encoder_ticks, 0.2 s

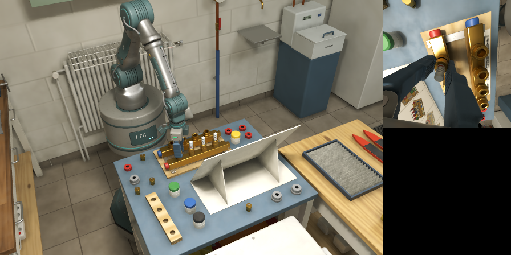R joints -10 25 123 0 32 -47, 463 77 954, -1 0 -100, -84 54 0, 26. Torso joints 226. Base. Camera 1512 -313 1973, -72 31 -63, 43 90 -5
1932,2335,3451,2044,2409,1515,26,226,0,0,2048

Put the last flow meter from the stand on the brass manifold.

1926,2340,3444,2039,2409,1857,15,226,0,0,2048
